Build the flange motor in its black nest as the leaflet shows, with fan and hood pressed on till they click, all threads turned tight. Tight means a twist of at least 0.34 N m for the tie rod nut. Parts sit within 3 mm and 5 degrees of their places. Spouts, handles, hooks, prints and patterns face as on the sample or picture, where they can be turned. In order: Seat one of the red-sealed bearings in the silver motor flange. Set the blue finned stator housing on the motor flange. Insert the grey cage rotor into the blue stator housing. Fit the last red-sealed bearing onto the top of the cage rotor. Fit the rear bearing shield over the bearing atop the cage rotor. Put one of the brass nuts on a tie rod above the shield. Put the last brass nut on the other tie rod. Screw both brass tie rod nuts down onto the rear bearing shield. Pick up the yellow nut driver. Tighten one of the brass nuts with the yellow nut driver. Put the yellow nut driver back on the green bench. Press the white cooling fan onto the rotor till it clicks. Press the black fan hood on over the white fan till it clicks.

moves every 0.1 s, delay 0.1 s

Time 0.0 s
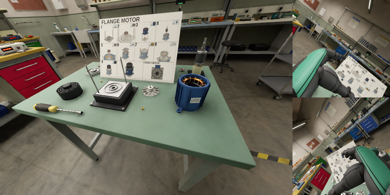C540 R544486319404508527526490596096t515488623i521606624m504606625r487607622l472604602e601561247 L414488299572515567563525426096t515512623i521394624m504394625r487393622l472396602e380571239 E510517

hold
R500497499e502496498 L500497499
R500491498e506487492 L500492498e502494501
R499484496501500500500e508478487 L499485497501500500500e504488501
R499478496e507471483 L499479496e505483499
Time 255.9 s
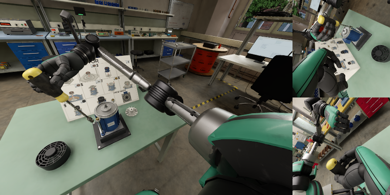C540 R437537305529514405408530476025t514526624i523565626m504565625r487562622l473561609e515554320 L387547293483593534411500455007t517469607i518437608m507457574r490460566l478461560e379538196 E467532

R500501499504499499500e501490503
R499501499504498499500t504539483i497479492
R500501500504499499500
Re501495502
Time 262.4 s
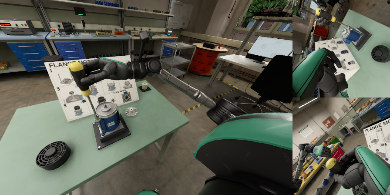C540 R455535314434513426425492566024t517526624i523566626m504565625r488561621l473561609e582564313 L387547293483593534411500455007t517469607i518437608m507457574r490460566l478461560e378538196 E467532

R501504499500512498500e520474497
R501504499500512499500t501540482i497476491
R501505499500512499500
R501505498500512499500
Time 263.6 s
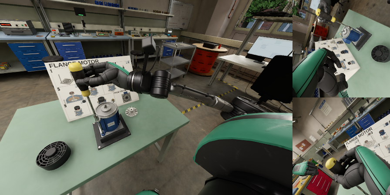C540 R455536313408514463461492592024t517526624i522566626m504565625r488561621l473561609e589560310 L387547293483593534411500455007t517469607i518437608m507457574r490460566l478461560e378538196 E467532

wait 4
R499504501
Rt499540482
hold
hold
R499505501500498499500
R499505502499496499500
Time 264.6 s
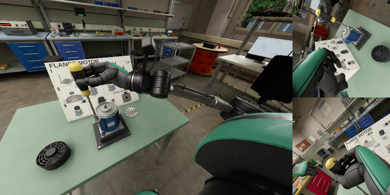C540 R455536313409514461460492591024t517526624i522566626m504565625r488561621l473561609e589560310 L387547293483593534411500455007t517469607i518437608m507457574r490460566l478461560e378538196 E467532

R499505502499499499500
R500504501500503499500
R500504500500504499500
Rt498540482
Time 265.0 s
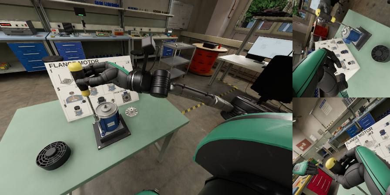C540 R455536314408514463461492592024t517526624i522566626m504565625r488561621l473561609e588560310 L387547293483593534411500455007t517469607i518437608m507457574r490460566l478461560e378538196 E467532

hold
hold
R499505501499497499500
R499505501499496499500
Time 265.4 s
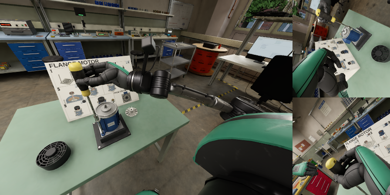C540 R455536314408514463461492592024t517526624i522566626m504565625r488561621l473561609e588560310 L387547293483593534411500455007t517469607i518437608m507457574r490460566l478461560e378538196 E467532

R499505502500499499500
R499504501500504499500e498504500
Re498505500
hold
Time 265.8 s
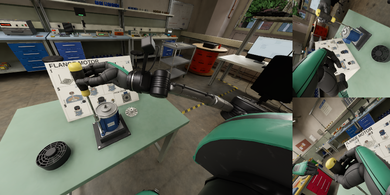C540 R455536314408514463462492592024t517526624i522566626m504565625r488561621l473561609e588560310 L387547293483593534411500455007t517469607i518437608m507457574r490460566l478461560e378538196 E467532

hold
hold
R500505501499498499500t497540482i498475490m501486494
R500505501499496499500
R499505502500493499500
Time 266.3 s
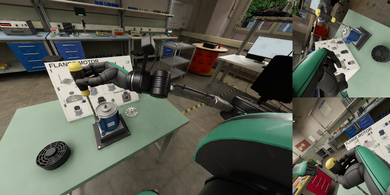C540 R455536313409514461460493591024t517526624i523566626m504565625r488561621l473561609e589558310 L387547293483593534411500455007t517469607i518437608m507457574r490460566l478461560e378538196 E467532

R499504503500491499500
R499503503500492499500
R499500503500494500500
R499495503
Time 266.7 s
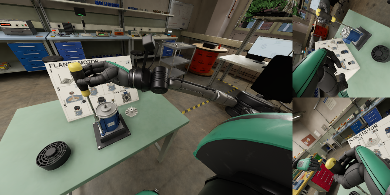C540 R455535313414514451450493586024t516526624i524566626m504565625r488561621l473561609e590552311 L387547293483593534411500455007t517469607i518437608m507457574r490460566l478461560e378538196 E467532

R500490501
R500487500500499500500
R501487499t504541483i497480492m501486494
R501491499
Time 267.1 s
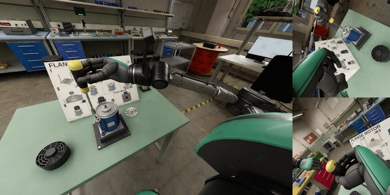C540 R455532314415514449448493585024t510525624i523563625m504565625r488564622l473561609e590551312 L387547293483593534411500455007t517469607i518437608m507457574r490460566l478461560e379538196 E467532

hold
Rt506540483m500487494
hold
R500498500
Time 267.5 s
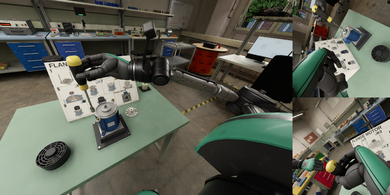C540 R455530314415514449448493585025t511524624i522563625m504565625r488564622l473561609e590550312 L387547293483593534411500455007t517469607i518437608m507457574r490460566l478461560e379538196 E467532

R500493500t507541483
R500486500
R500483500500499501500
R501484500500497501500
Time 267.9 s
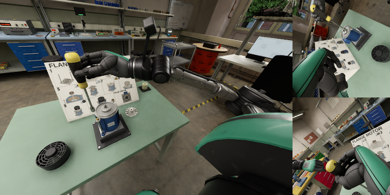C540 R455526314415514449448493585025t512524624i522563625m504565625r488563622l473561609e589550313 L387547293483593534411500455007t517469607i518437608m507457574r490460566l478461560e379538196 E467532

R503491502501492502500
R504498504501488503500t507541482
R505502506501485505500
R506502506501483506500
